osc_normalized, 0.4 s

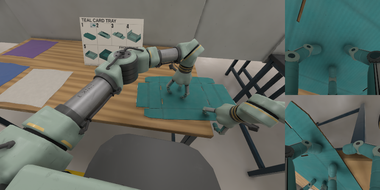R 434 -268 800, 42 6 -91, -58 79 -21, 44, tips 0 -30 133, 26 15 132, -26 15 132. L 557 -100 817, 0 0 -100, 93 -36 0, 54, tips 0 35 146, 30 -17 146, -31 -17 146. Base. Head 10 48. Camera 101 12 1278, 65 12 -75, 18 -98 0

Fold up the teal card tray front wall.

[0.068, 0.008, 0.005, 0.000, 0.000, 0.000, 0.38, 0.000, 0.000, 0.000, 0.000, 0.000, 0.000, 0.000, 0.000, 0.000, 0.000, 0.000, 0.000, 0.000, 0.000, 0.000, 0.23, 0.000, 0.000, 0.000, -0.003, -0.011, 0.004, 0.000, 0.000, 0.000, 0.000, 0.000, 0.000, 0.000, 0.000]
